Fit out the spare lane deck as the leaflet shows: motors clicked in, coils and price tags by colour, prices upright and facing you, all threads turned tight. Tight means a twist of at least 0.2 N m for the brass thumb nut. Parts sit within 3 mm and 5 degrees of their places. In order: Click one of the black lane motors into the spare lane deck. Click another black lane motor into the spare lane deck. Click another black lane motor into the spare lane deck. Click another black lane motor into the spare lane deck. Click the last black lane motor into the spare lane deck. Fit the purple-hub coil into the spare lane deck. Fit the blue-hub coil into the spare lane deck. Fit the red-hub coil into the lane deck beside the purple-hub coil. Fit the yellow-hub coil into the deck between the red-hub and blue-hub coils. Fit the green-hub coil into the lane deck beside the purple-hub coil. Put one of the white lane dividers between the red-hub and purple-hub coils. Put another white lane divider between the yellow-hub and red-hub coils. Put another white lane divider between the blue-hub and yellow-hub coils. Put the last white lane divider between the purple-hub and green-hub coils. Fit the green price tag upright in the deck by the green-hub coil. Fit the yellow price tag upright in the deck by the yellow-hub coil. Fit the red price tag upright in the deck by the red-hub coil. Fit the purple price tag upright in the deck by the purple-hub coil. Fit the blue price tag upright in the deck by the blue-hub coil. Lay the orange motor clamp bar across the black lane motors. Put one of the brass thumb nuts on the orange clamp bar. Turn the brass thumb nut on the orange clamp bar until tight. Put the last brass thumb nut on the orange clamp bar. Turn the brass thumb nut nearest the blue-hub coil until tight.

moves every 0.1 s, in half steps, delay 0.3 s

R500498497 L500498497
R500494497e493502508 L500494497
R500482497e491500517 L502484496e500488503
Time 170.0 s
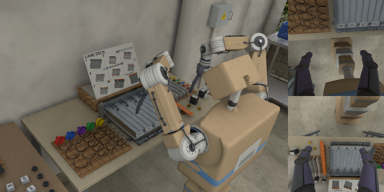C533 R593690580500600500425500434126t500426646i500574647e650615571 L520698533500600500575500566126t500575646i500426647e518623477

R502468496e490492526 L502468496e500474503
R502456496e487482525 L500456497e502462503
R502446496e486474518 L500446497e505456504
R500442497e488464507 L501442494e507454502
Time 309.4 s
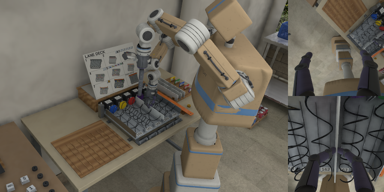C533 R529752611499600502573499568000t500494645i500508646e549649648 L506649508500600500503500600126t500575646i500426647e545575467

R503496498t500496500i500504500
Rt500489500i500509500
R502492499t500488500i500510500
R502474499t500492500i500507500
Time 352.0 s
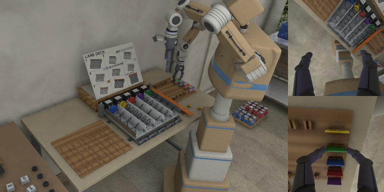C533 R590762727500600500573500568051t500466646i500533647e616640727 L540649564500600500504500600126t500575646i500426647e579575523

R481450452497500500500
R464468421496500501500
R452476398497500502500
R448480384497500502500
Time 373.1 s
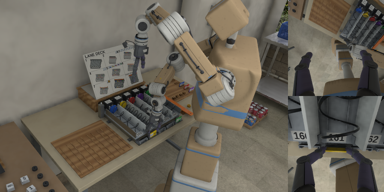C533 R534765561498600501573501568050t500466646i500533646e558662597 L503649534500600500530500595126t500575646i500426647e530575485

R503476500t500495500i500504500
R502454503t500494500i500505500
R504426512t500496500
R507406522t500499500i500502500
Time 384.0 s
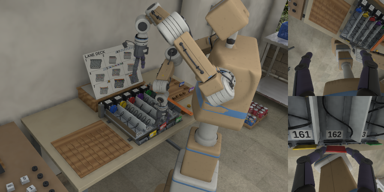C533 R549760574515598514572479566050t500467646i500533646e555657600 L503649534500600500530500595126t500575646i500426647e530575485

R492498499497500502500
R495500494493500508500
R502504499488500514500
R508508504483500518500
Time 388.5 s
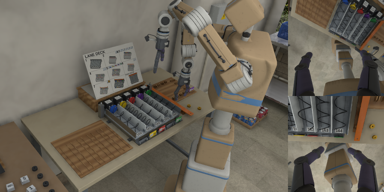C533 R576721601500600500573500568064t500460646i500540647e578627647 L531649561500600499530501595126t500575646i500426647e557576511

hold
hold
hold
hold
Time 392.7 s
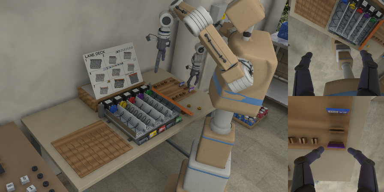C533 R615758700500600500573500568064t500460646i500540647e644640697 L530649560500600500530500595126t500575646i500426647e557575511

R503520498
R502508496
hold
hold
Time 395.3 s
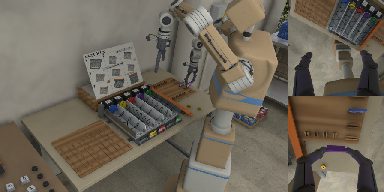C533 R601744681497600498573504568050t500467646i500533646e640636698 L530649560500600500530500595126t500575646i500426647e557576511

R430478390494500505500
R434478385495500506500
R444480382496500505500
R453480380495500504500e409506444
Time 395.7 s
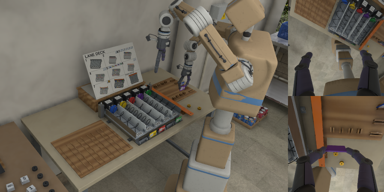C533 R586741659494600494573508568050t500467646i500533646e623639693 L530649560500600500530500595126t500575646i500426647e557575511

R463480377494500505500
R469480375495500506500
R474482371496500505500
R475486370496500505500
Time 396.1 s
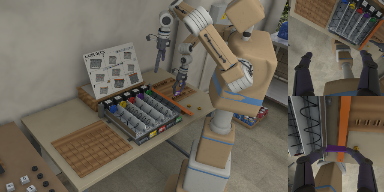C533 R574737632490599491573513567050t500467646i500533646e604641682 L530649560500600500530500595126t500575646i500426647e557575511

R477492372495500504500
R477500376495500504500
R482522395496500505500
R484546411496500505500
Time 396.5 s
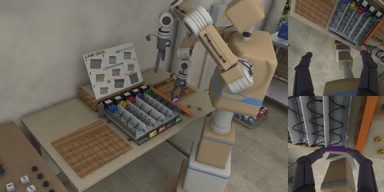C533 R569735608488599488572517567050t500467646i500533646e589645664 L530649560500600500530500595126t500575646i500426647e557575511

R489572433
R492586453
R498576478
R501560494
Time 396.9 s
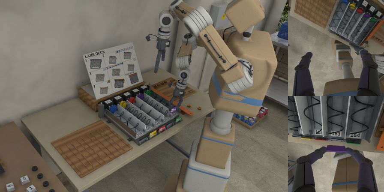C533 R565744590486598487572520567050t500467646i500533646e584653647 L530649560500600500530500595126t500575646i500426647e557575511

R502532503
hold
hold
R503498500
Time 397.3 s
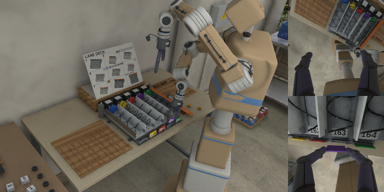C533 R564757586485598486572520567050t500467646i500533646e586661642 L530649560500600500530500595126t500575646i500426647e557575511

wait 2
R503498500
R504498502
hold
R503498500
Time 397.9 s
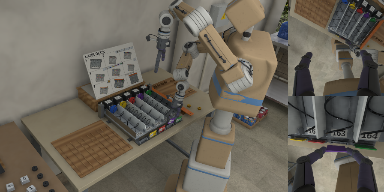C533 R564757587485598486572520567050t500467646i500533646e587661642 L530649560500600500530500595126t500575646i500426647e557575511

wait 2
R500508500500500503500
R498516501501500504500
R501518502
R500512500
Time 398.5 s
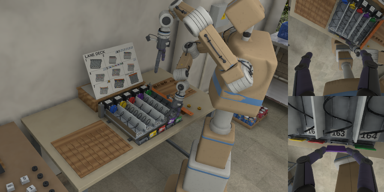C533 R564757587485598486572520567050t500467646i500533646e587662643 L530649560500600500530500595126t500575646i500426647e557575511

R500506503
R498500507
R503498510502500499500
R509498511505500496500
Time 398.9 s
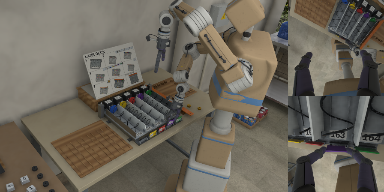C533 R564761587483598487571521567050t500467646i500533646e588663642 L530649560500600500530500595126t500575646i500426647e557575511

R506502505510500490500
R500506497515500483500
R497508492518500481500
R498510491519500483500
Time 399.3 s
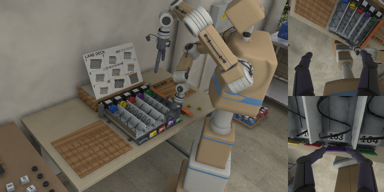C533 R564761589486599490572517567050t500466646i500533646e587663641 L530649560500600500530500595126t500575646i500426647e557575511

R499510493511500489500
R502508496505500496500
R502504499
hold
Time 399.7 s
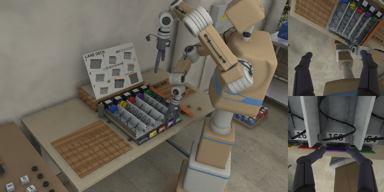C533 R564764588498600500573501568050t500466646i500533646e585663626 L530649559500600500530500595126t500575646i500426647e557575511

hold
hold
R503498500t500514497i500481496
R503496500t500505499i500493499
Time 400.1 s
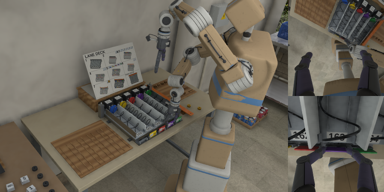C533 R564765587498600501573500568050t500466646i500533646e586663625 L530649560500600500530500595126t500575646i500426647e557575511

Rt500499500i500501500
R501494502t500497500i500503500
R501474502t500495500i500504500
R502448503t500495500i500505500
R504416512i500504500
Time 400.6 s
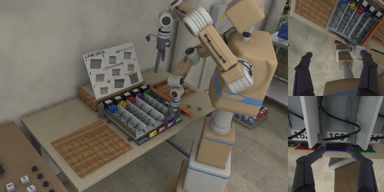C533 R564764587498600501573500568054t500464646i500535647e586663625 L530649560500600500530500595126t500575646i500426647e557575511

R504398528i500502500
R504406550e481438567
R507432571e489436574
R510462601500500497500e505450592
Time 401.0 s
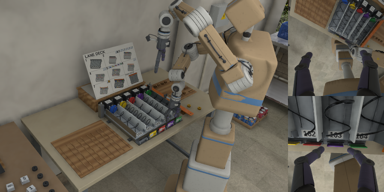C533 R564750590498600501573501568063t500460646i500539647e582655633 L530649559500600500530500595126t500575646i500426647e557575511

R513482624
R516496635
R518498641
R521498638
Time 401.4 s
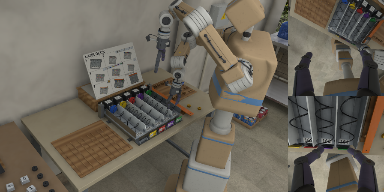C533 R565741609498600501573501568063t500460646i500539647e583645652 L530649560500600500530500595126t500575646i500426647e557575511

R524500633
R528506635
R531512632
R535516630500500500500
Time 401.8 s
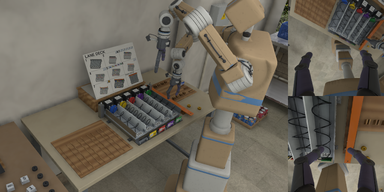C533 R570741641499600500573501568063t500460646i500539647e596642674 L530649560500600500530500595126t500575646i500426647e557575511

R539518629
R543516628
R546516629502500499500
R551516628
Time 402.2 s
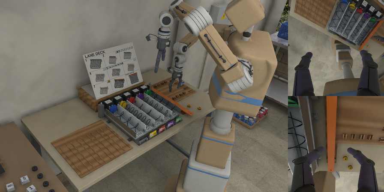C533 R576745665499600500573501568063t500460646i500539647e612640688 L530649560500600500530500595126t500575646i500426647e557575511

R553516624500500500500
R556516621
R556516618
R554518610
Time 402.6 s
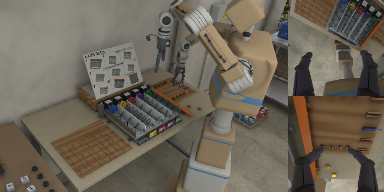C533 R586749692500600500573500568063t500460646i500539647e625639694 L530649560500600500530500595126t500575646i500426647e557575511

R544520590
R529528554
R514532525
R506522505502500499500
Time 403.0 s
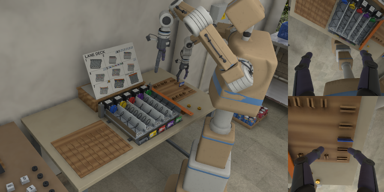C533 R596753715500600499573501568063t500460646i500539647e630642695 L530649560500600500530500595126t500575646i500426647e557575510

hold
R502498496
hold
R502498496
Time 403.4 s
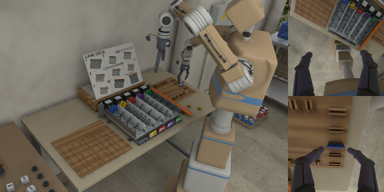C533 R598758718500600500573500568063t500460646i500539647e627647693 L530649560500600500530500595126t500575646i500426647e557575510

R502512496
R504526495
R505526496
R502518496
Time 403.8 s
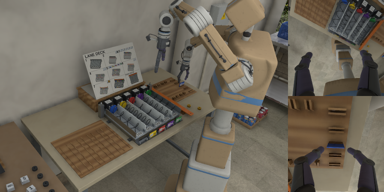C533 R598760718500600500573500568063t500460646i500539647e627648692 L530649560500600500530500595126t500575646i500426647e557575510

R502508496
hold
hold
hold
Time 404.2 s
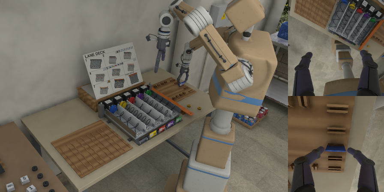C533 R598764718500600500573500568063t500460646i500539647e625652690 L530649560500600500530500595126t500575646i500426647e557575510

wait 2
R502494496
hold
R502494496
R502494496
hold
Rt500505500i500495500
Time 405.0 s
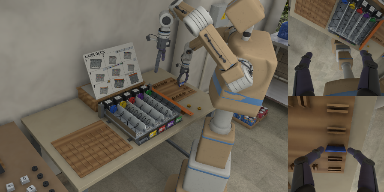C533 R598764718500600500573500568063t500460646i500539647e625652690 L530649560500600500530500595126t500575646i500426647e557575510

hold
R502498496t500505500i500495500
Rt500505500i500495500
Rt500505500i500495500
Rt500503499i500495499
R503494498t500509498i500485497
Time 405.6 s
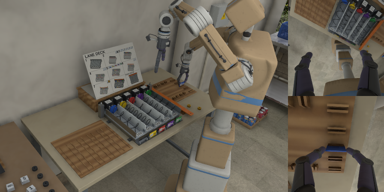C533 R598764718500600500573500568054t500465646i500535647e625652690 L530649560500600500530500595126t500575646i500426647e557575510

R503476498t500515496i500476493
R502454496t500517496i500475493
R502424496t500518496i500474493
R505404491
R514388476
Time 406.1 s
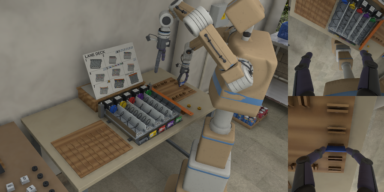C533 R598760718500600500573500568051t500466646i500533646e627648692 L530649560500600500530500595126t500575646i500426647e557575510

R522384460
R528384448
R528394448
R524412456
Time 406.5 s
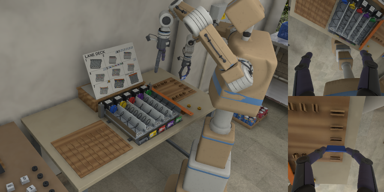C533 R600740714499600501573500568050t500466646i500533646e640633698 L530649560500600499530500595126t500575646i500426647e557575510

R517438469499500498500
R509466483
hold
hold
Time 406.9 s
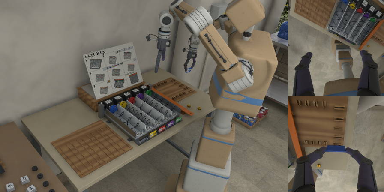C533 R605723706499600501573500568050t500466646i500533646e653628699 L530649560500600500530500595126t500575646i500426647e557576511

hold
hold
hold
hold
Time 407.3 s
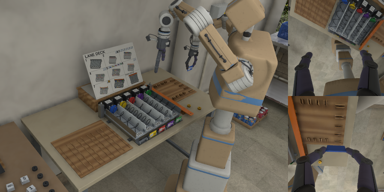C533 R605721705500600500573500568050t500466646i500533646e653627699 L530649560500600500530500595126t500575646i500426647e557576511

R502498496
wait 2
R502496496
hold
B502503503
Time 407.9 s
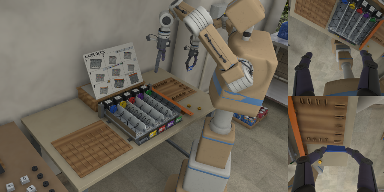C533 R605721705500600500573500568050t500466646i500533646e653627699 L530649560500600500530500595126t500575646i500426647e557575511

B508511510
B516522520
B524534531
B530544540
B534550545
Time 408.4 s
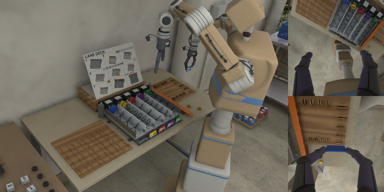C533 R598722702499600500571501570050t500466646i500533646e645627696 L527649555500600499527501596126t500575646i500426647e554576505

B536553548
B535551546
B532547542
B528540535
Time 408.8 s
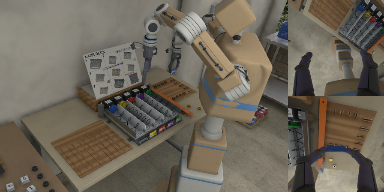C533 R561721680500600500562500579050t500466646i500533646e609627681 L508649525501600500515500599126t500575646i500426647e543576480

B520529526
B512516516
hold
hold
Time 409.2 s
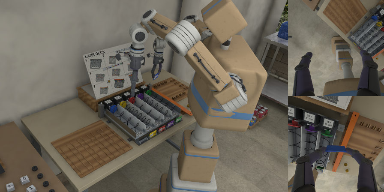C533 R534721659500600500554500584050t500466646i500533646e582627666 L497649500500600500505500600126t500575646i500426647e536575460

hold
hold
hold
hold
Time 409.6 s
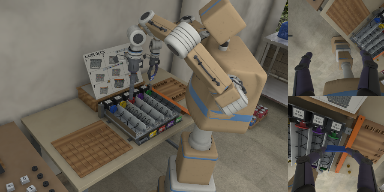C533 R532721658500600500553500585050t500466646i500533646e579627664 L497649499500600499504501600126t500575646i500426647e536575457

hold
hold
hold
hold
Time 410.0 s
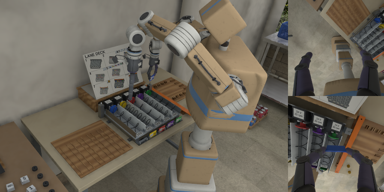C533 R531721658500600500553500585050t500466646i500533646e579627664 L496649498500600500504500600126t500575646i500426647e535576457

R496500472498502501500
R489502443498504501500
R480506409497506502500
R475510386495508504500
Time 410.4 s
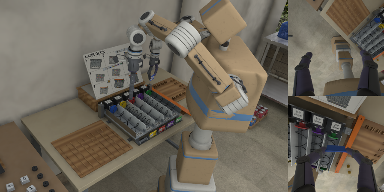C533 R531721657500600500553500585050t500466646i500533646e578627664 L497649499500600500504500600126t500575646i500426647e535575458

R475514373494508505500
R477514372494508505500
R478512370492508503500e421512463
R480512369492508503500e416514454
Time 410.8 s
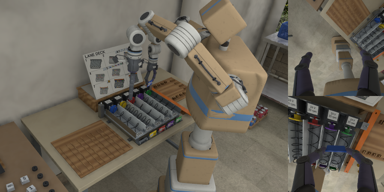C533 R525725632497600497558504582050t500466646i500533646e568629661 L496649498500600500504500600126t500575646i500426647e535576457

R485512373494510505500e420514448
R488514370494510505500
R489514372494510505500
R491514371494508505500
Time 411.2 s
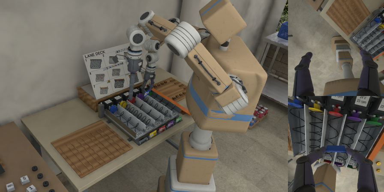C533 R520728606494600493563509577050t500466646i500533646e551632652 L496649498500600500504500600126t500575646i500426647e535575458

R495514370494508505500
R501514370494510505500
R507514368495510506500
R510516376495508506500
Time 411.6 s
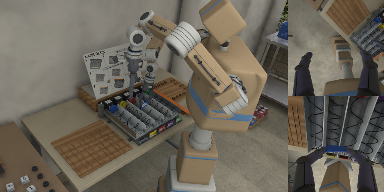C533 R518731583491599490566513574050t500466646i500533646e536638636 L497649498500600500504500600126t500575646i500426647e535575458

R512532387495508506500
R510550409495506504500e488546419
R510574434497504502500e501554436
R507588454497504502500
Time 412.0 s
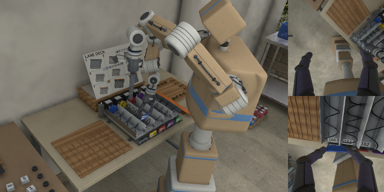C533 R520738555486598487571519568050t500466646i500533646e527646615 L497649498500600500504500600126t500575646i500426647e535575458

R506580478
R502562496
R501532504
R502510503
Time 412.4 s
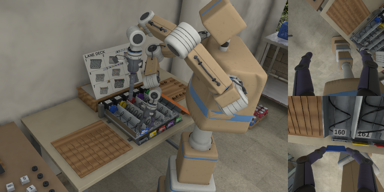C533 R520753546486598486572520566050t500466646i500533646e528657604 L497649498500600500504500600126t500575646i500426647e536576458

hold
hold
hold
hold
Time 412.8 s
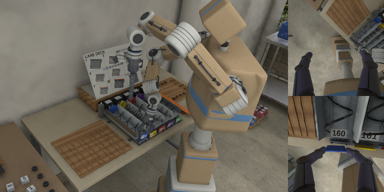C533 R520757546485598486572521566050t500466646i500533646e530660604 L497649498500600500504500600126t500575646i500426647e536576458

R501498502
R500498503
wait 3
R503506498501500502500
R504516499502498503500
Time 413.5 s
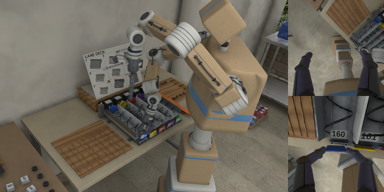C533 R520757547485598486572521566050t500466646i500533646e530660604 L497649498500600500504500600126t500575646i500426647e536576458

R504518499
R501512502
R500506503
R499500508
